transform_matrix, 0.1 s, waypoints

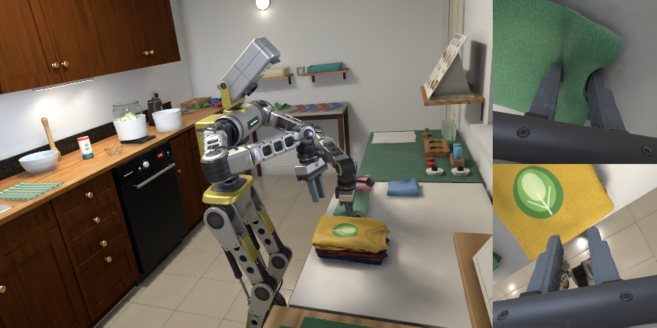R 427 -306 1002, 16 -5 -98, -35 -94 -1, 26. L 483 -54 816, 0 15 -99, 0 -99 -15, 28. Base. Camera 683 -1389 1501, -39 87 -31, 92 37 -14
right matrix: 0.924 -0.345 0.164 0.427 -0.341 -0.938 -0.055 -0.306 0.173 -0.006 -0.985 1.002; gripper: 0.026
left matrix: 1.000 0.001 -0.001 0.483 0.001 -0.989 0.151 -0.054 -0.001 -0.151 -0.989 0.816; gripper: 0.028
base: 0.000 0.000 0.000

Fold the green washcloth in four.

right matrix: 0.920 -0.356 0.166 0.428 -0.352 -0.935 -0.054 -0.306 0.174 -0.008 -0.985 1.002
left matrix: 1.000 0.001 -0.001 0.484 0.001 -0.983 0.186 -0.050 -0.001 -0.186 -0.983 0.812; gripper: 0.023
